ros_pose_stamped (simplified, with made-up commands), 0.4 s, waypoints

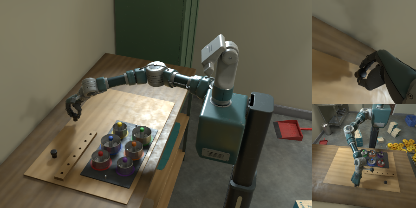R 771 -159 61, 0 0 -100, 97 -24 0, 24, tips 15 24 124, 24 63 125, 6 64 125, -10 40 66, -21 39 60. Base. Camera 20 1081 1135, 21 -79 -58, -96 -28 4
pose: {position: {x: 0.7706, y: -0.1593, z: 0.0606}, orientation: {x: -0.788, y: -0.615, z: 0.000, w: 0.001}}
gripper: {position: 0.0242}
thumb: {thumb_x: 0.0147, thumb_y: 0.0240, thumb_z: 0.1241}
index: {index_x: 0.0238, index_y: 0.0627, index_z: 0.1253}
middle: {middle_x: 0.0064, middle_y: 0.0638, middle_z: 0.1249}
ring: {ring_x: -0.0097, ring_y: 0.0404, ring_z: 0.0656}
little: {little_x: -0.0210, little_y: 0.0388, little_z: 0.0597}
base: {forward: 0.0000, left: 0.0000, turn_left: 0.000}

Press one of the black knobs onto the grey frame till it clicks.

pose: {position: {x: 0.7122, y: -0.1715, z: 0.1232}, orientation: {x: -0.788, y: -0.616, z: 0.001, w: 0.001}}
gripper: {position: 0.0064}
thumb: {thumb_x: 0.0171, thumb_y: 0.0486, thumb_z: 0.1169}
index: {index_x: 0.0214, index_y: 0.0515, index_z: 0.1213}
middle: {middle_x: 0.0057, middle_y: 0.0531, middle_z: 0.1200}
ring: {ring_x: -0.0097, ring_y: 0.0404, ring_z: 0.0603}
little: {little_x: -0.0200, little_y: 0.0398, little_z: 0.0544}
base: {forward: -0.0001, left: 0.0000, turn_left: 0.000}
